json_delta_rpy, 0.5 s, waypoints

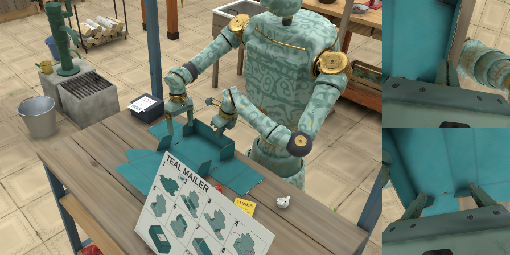R 528 -95 112, 6 17 -98, 99 11 8, 94. L 399 -7 70, 3 -26 -97, -99 -11 0, 2. Base. Camera 1201 858 1001, -48 -63 -61, -79 61 -1

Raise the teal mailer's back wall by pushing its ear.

{"right": {"position": {"x": 64.8, "y": -32.3, "z": -15.9}, "rotation": {"roll": -8.3, "pitch": -10.0, "yaw": -0.5}}, "left": {"position": {"x": 0.0, "y": 0.1, "z": -0.6}, "rotation": {"roll": 0.0, "pitch": 0.4, "yaw": -0.1}, "grip": 0.00}, "base": {"forward": 0.0, "left": -0.1, "turn_left": 0.0}}
